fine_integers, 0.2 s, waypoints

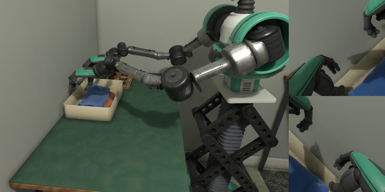R 694 -209 129, 39 -4 -92, 92 13 38, 40, tips 15 19 124, 24 74 126, 6 74 126, -10 40 66, -21 39 60. L 706 -22 131, 40 -2 -92, -89 21 -39, 40, tips 15 -20 124, 24 -74 125, 6 -74 126, -10 -40 66, -21 -39 60. Base. Camera 396 909 557, 0 -90 -44, -100 -2 4
69441,-20890,12947,18487,20988,3254,3987,1472,1934,12419,2352,7416,12568,638,7425,12566,-986,4009,6632,-2145,3885,5970,70602,-2156,13052,-17574,21885,-3846,3966,1474,-1961,12437,2352,-7418,12528,602,-7436,12559,-996,-4029,6604,-2147,-3916,5961,0,0,0

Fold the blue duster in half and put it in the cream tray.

68441,-20913,13447,18486,20988,3250,4349,1476,1773,12419,2352,7616,12568,637,7576,12565,-988,4012,6632,-2125,3886,5983,70102,-2168,13552,-17632,21940,-3809,4339,1477,-1801,12437,2352,-7569,12527,601,-7588,12558,-1000,-4050,6544,-2087,-3931,5962,11,34,1
